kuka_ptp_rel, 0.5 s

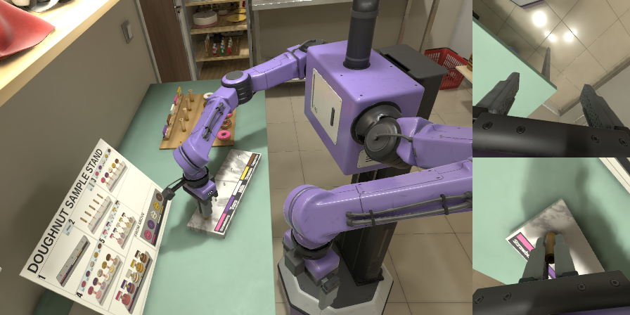R joints 85 -8 91 56 -61 -108 -117, 523 112 63, 0 0 -100, 59 -81 0, 15. L joints 31 125 147 127 90 90 -173, 333 440 171, 0 0 -100, -34 94 0, 94. Torso joints 771. Base. Camera 472 741 780, -7 -76 -65, -98 18 -10

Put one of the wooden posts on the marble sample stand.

R: PTP_REL {A1 4.55, A2 -0.43, A3 -7.13, A4 -0.07, A5 5.63, A6 5.22, A7 56.52}
R: GRIP(9.0)
L: PTP_REL {A1 0.04, A2 -0.01, A3 -0.13, A4 0.08, A5 -0.04, A6 -0.13, A7 0.08}
